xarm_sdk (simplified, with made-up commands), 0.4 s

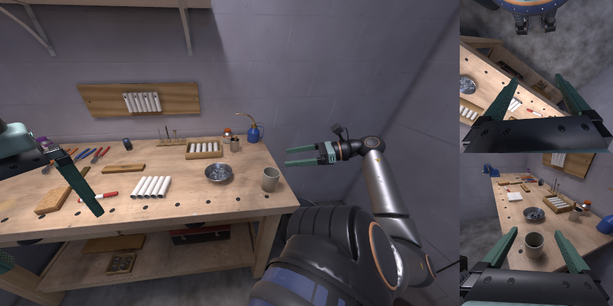R 213 -566 176, 87 30 -39, 31 -95 -2, 80. L 348 -11 302, 0 0 -100, 0 100 0, 80. Camera 95 -69 502, 52 -65 -56, -78 -63 0
right.set_servo_cartesian([213.2, -565.9, 175.8, -176.7, -67.1, 15.2])
right.set_gripper_position(850)
left.set_servo_cartesian([347.8, -10.7, 302.0, -179.9, 0.0, -179.9])
left.set_gripper_position(850)

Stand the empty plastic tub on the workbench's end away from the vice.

finish()
